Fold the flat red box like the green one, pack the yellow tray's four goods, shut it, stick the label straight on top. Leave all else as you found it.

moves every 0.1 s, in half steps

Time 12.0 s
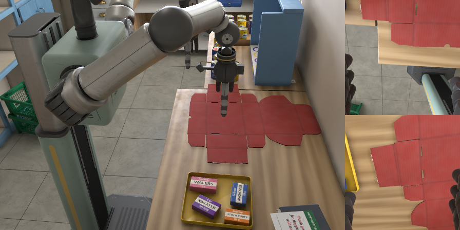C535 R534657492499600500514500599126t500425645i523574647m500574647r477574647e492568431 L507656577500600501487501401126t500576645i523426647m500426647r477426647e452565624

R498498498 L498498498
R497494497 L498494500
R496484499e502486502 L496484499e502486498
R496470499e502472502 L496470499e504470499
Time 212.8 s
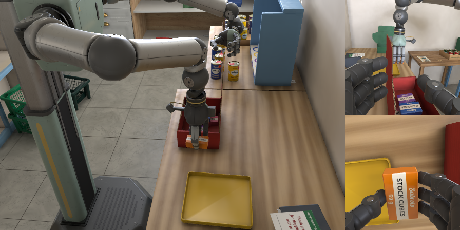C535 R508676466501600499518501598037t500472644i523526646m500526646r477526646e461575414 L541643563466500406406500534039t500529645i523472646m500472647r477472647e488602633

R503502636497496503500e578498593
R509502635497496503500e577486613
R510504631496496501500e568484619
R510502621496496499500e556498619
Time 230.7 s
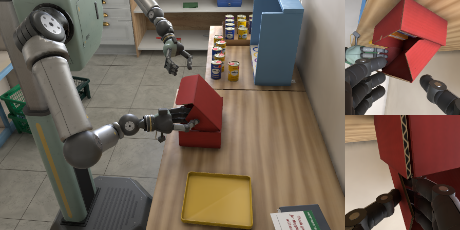C535 R508678494598510519481496598000t500491644i523504647m500505646r477506647e432641415 L499664569527547416594506534046t500533645i523469646m500469647r477469647e431592676

L530440468546550504500
L530436447551548501500
L532436431554544498500
L530438421554540496500e683502395
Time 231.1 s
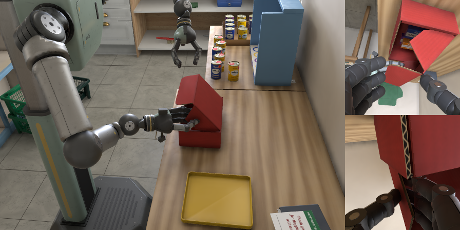C535 R508678494598510519482496598000t500491644i523504647m500505646r477506647e432641415 L504654561504571430600500505046t500533645i523469646m500469647r477469647e453596668

L522454409553532500500e683464366
Rt500523487r500480489 L514472401553524501500e666422344
L506486399551516503500e636406327
L500496400549508503500e602396316
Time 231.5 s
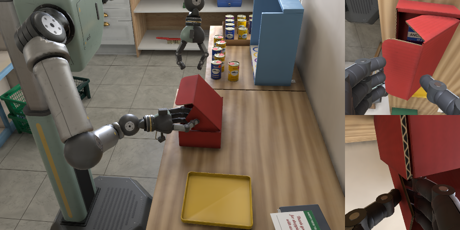C535 R508678494598510519481495598000t500491644i523504647m500505646r477506647e432641415 L508648539491593466599505486046t500533645i523469646m500469647r477469647e487583638

L496502399547506502500e574394305
L495508401543504501500e542406300
L496508399538504502500e514424296
L493514412530504503500e496452323
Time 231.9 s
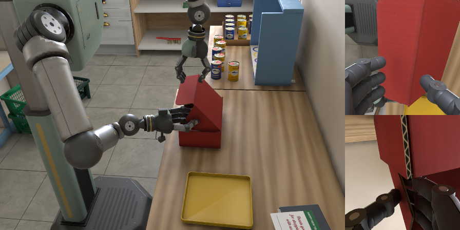C535 R508679494598509519481495598000t500491644i523504647m500505646r477506647e432641415 L508650519488599496598511486046t500533645i523469646m500469647r477469647e498563595

L490518432518502502500e487476372
L488526454508500502500e488490417
L488534471502500502500e491498449
L490534481499500504500e497508469
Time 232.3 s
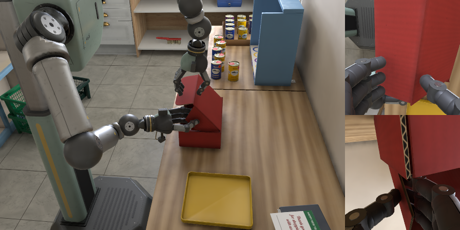C535 R507679493598510519481496598000t500491644i523504647m500505646r477506647e432641415 L506655509486599503598514486046t500533645i523469646m500469647r477469647e495560575

R498498502 L493526486
L493516492
L496506499
Lt500499500
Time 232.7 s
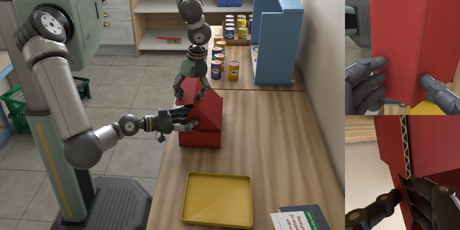C535 R507679493598510519481496598000t500491644i523504647m500505646r477506647e432641415 L506659507485599502598515486046t500533645i523469646m500469647r477469647e495561572

hold
Rt500522489r500481490
Rt500511496i500492497m500493497r500490496
Rt500499500i500500501m500500501r500499500 L497502503500500498500
Ri500501500m500501500r500501500 L499502504499500496500
L499502504499500496500t500499501
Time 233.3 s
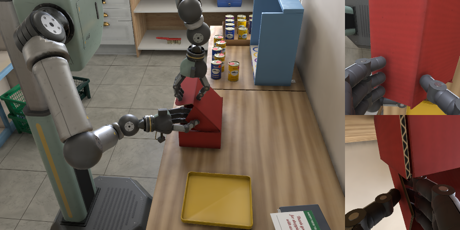C535 R507679493598509519481495598000t500489644i523506648m500507647r477507648e432641415 L506659507487599502598513486046t500533645i523469646m500469647r477469647e496561573

R489496504t500500499i500501499m500501499r500500499 L499502504499500496500
R472494508t500499499i500501499m500501499r500501499e472514498 L500502502
R448494511t500495500i500506499m500506499r500506499e447524497 L498502502498500498500
R432492512t500490500i500512500m500510500r500511500e433526496
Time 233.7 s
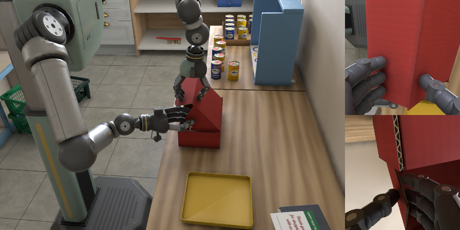C535 R502678494598510519481495598004t500487644i523507647m500508646r477509647e426643415 L506660507489599501598511486046t500532645i523469646m500469647r477469647e496562574

R418490511t500484500i500514500m500513500r500512500e419524494 L495500503500500498500
R409490504i500514500m500513500r500512500e405518493
R430486484503496505500t500491501e415484469 Lt500499499
R465482462511488515500t500497501r500505500e451432434
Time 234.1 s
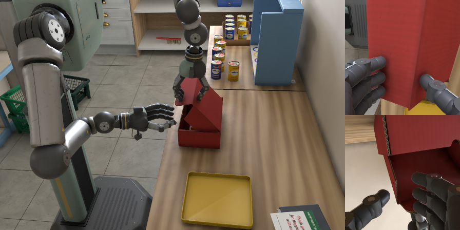C535 R486676495598510519481495598030t500474644i523521647m500521646r477521647e407645412 L506660507490600502599510486047t500533646i523469646m500469647r477469647e496561573

R498480444521480527500t500500501
R518480436527474537500t500502500
R521482433528470541500
R522484435527470545500t500501500 L497498503498500498500m500501500
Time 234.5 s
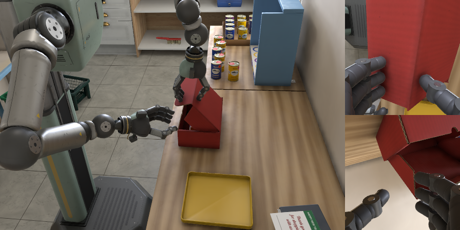C535 R487672481587528540468471590034t500473645i523525647m500525646r477525647e402614392 L506660507490599502599510486046t500532645i523469646m500468647r477469647e496562574

R534490448526472551500 L495498503
R546494461523474552500
R567504468521474554500
R602520473518474559500
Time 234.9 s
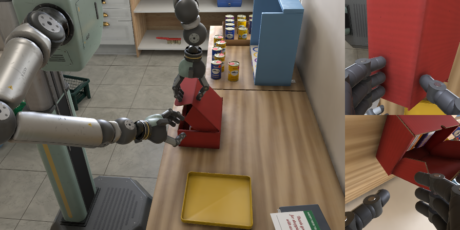C535 R494671473567545559467447578034t500473645i523525647m500525646r477525647e400596388 L506660507491600501599509486046t500533645i523469646m500469647r477469647e496561574

R628528479515474563500
R621532490510480556500e655546538
R605534497508484547500 L497500503
R594538502505486542500
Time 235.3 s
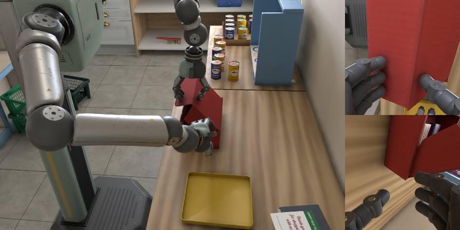C535 R521680469530559575483426565034t500473645i523525647m500525646r477525647e430606395 L506661507491600501599509486046t500532645i523469646m500469647r477469647e496562574

R579546511500488537500e649508584
R568554517497492532500e637500596
R562554524494496527500 L495500503500500498500
R553554540493496523500
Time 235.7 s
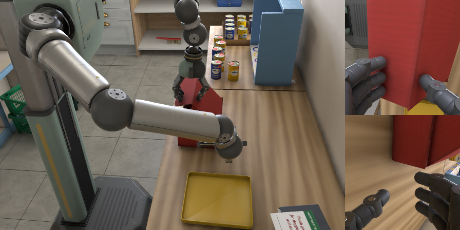C535 R536691473509564576498424564034t500473645i523525647m500525646r477525647e459608415 L506661507492600501599508486046t500532645i523469646m500469647r477469647e496561574

R539542556493498515500 L495500503498500498500
R516522565494500507500 L497500503498500498500
R497504559 L495504503498500489500t500500501
R487496538 L491516502497500469500
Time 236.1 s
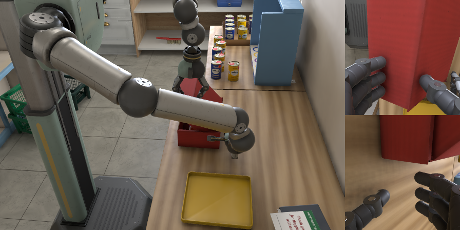C535 R541697485503567574503426567034t500473645i523525647m500525646r477525647e469610428 L506661508495600501599505486046t500533645i523469646m500469647r477469647e496561575

R485498519 L491526502494500454500
L493530503492500453500
L496530501494500464500t500499500
L500530502495500476500
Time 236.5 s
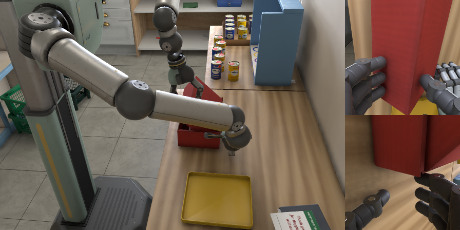C535 R540697487503567574502426567034t500473645i523525647m500525646r477525647e468611427 L505666507524597496596476486046t500533646i523469646m500469647r477469647e495561573

R500498502 L503528503497500485500
L508526502t500499499
L510522500
L508514502
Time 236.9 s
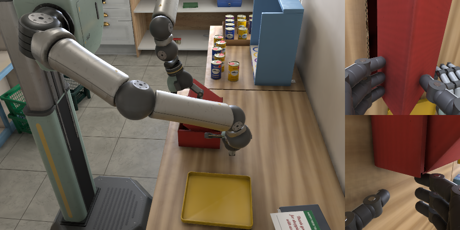C535 R540697487503567574502426567034t500473645i523525647m500525646r477525647e468611427 L506672507533594495593467486046t500532645i523469646m500469647r477469646e496564571

L503508503502500502500i500500501
L503504503r500501500
hold
hold
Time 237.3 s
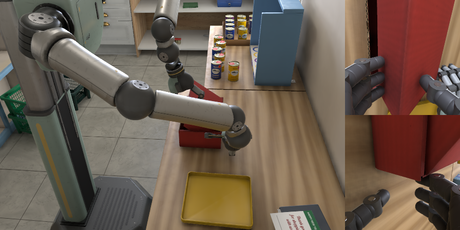C535 R540697487503567574502426567034t500473645i523525647m500525646r477525647e468611427 L507673507532595495594468486046t500532645i523468647m500468647r477468647e496565570

hold
Li500502499r500502500
Lm500501499
R499498504
Li500502500
Lm500502500
Li500503500
Lt500500501
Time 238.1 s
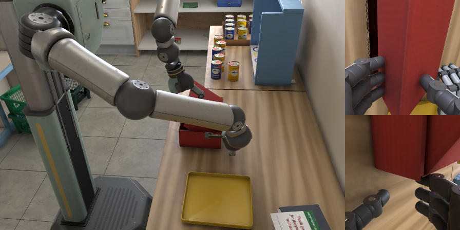C535 R540697487503567574502426567034t500473645i523525647m500525646r477525647e468611427 L507673507532595495594468486047t500533645i523468647m500468646r477469647e496565570

L501502504498500498500r500502500
R500498502 L497510503499500494500
R502498502 L495518503500498492500t500499500e498508483
L493522505498498489500t500498500e497510479
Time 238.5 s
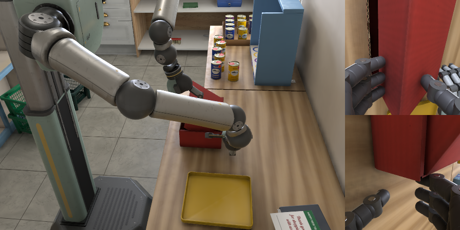C535 R540697488503567574502426567034t500473645i523525647m500525646r477525647e468611428 L506675507535594495593465486047t500534645i523469647m500469646r477469647e496566569

L489524504499500487500
L485528505497500485500
L485524505498500489500r500502500
L487516505501500504500m500502500
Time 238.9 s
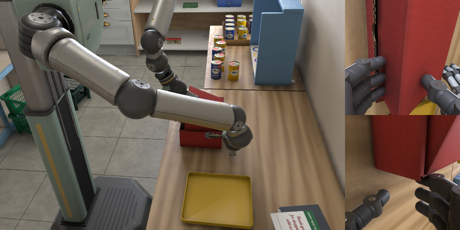C535 R540697487503567574502426567034t500473645i523525647m500525646r477525647e468611428 L504680507545589493588455488049t500535646i523469647m500469646r477469647e495569563

R495492497 L491508504503500521500t500495499
R488478481502506500500 L495504505506500538500t500497499m500501501
R477456458502514500500 L493502503508500547500t500495499m500501500r500502500
R459430427504524499500 L494500501506500546500t500497500i500499500m500499500r500499500
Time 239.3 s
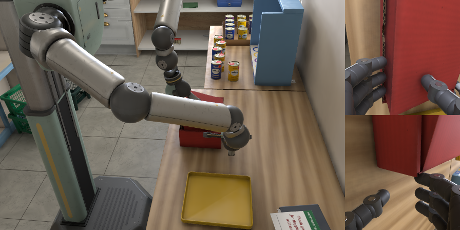C535 R538693483506566574506425566034t500473645i523525647m500525646r477525647e463610420 L502681508523597497596477486047t500534645i523471647m500470647r477470647e497571570

R453418416504528499500 L494502501505500544500t500497500
R463436435504520499500 L494504501504502538500
R481462457504514499500 L496508501504502528500t500496499i500499500
R499478451507516497500 L501512504502500519500
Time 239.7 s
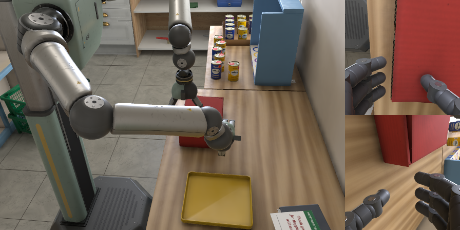C535 R532680469518564574515423563034t500473645i523525647m500525646r477525647e446606403 L501682507499600500599501486047t500534645i523470647m500469647r477469647e498574572

R506480428508522493500 L499514506501500515500t500496499
R508476410510528492500 L497510503502500509500
R506474399512532490500 L495506503501500504500t500498500
R508474389513534488500e441494473
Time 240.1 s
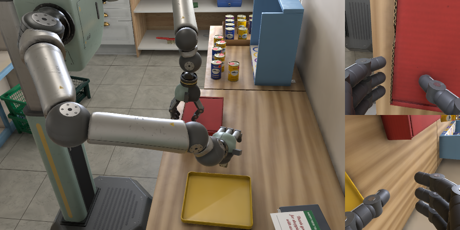C535 R534675449538557573523418552034t500473645i523525647m500525646r477525647e433606397 L501685508491600501599509486045t500532644i523469647m500469647r477469647e498576571

R510478392510534490500
R512482390510536490500 Lt500499501
R512490392510534490500
R509502393510534490500 L498500502t500500501
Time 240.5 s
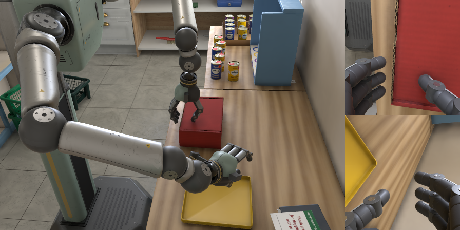C535 R537671425559548565529413539034t500473645i523525647m500525646r477525647e422605393 L501685508491600501599510486044t500531645i523469647m500469647r477469647e498577572

R510518390513534488500
R511536386513536488500 Lt500501500
R512548390513536488500
R511554394510536490500 Lt500501500
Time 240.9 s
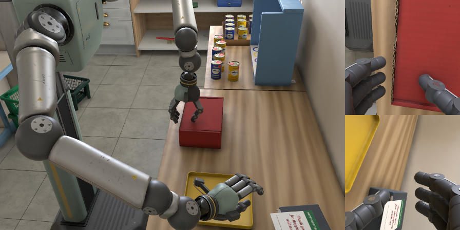C535 R540677403575539553530408525034t500473645i523525647m500525646r477525647e419613394 L501685508490600501599510486044t500531645i523469647m500469647r477469647e498577572

R510550410508530492500
R506534438506522493500 Lt500502500
R504522464505514495500
R501508486502508498500
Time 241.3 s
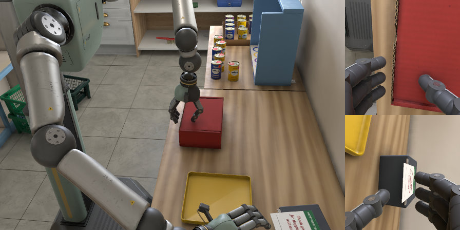C535 R542687385586531539528405513034t500473645i523525647m500525646r477525647e422622399 L501685508490600501599510486045t500531645i523469647m500469647r477469647e498577572

hold
Lt500502501
hold
Lt500503501
hold
R499496504 Lt500503500
hold
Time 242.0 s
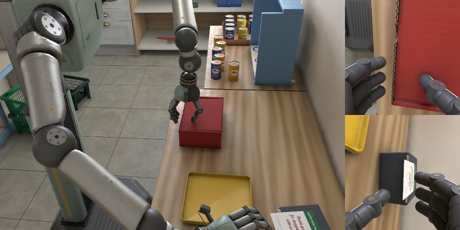C535 R543687384587531538529405512034t500473645i523525647m500525646r477525647e422622399 L501685508490600501599510486045t500532645i523469647m500469647r477469647e498577572

hold
hold
R510504510504504491500t500503500i500497500m500498500r500497500 L494480507t500501500i500501500m500501500r500501500
R521514517506508481500t500505500i500495500m500496500r500495500 L492458510
R526518522506510481500t500505500r500495500 L489444512t500499500e497458514
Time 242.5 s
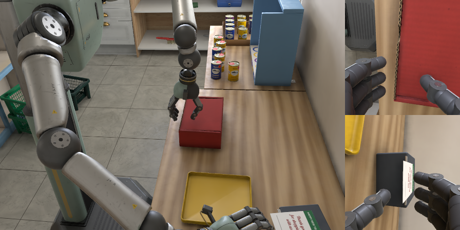C535 R545688386590524537523403509030t500475645i523523647m500523646r477523647e424627402 L500681509490600501599510486046t500533645i523470647m500470647r477470647e498574573

R531510519506510483500t500505500i500495500m500496500r500495500 L491444514
R535504518505510487500t500505500i500495500m500496500r500495500 L494450519t500498500
R535500516502508492500t500505500i500495500m500496500r500495500 L502460527500500498500
R526498512501506496500t500505500i500495500m500496500r500495500 L518468547497500493500t500499500
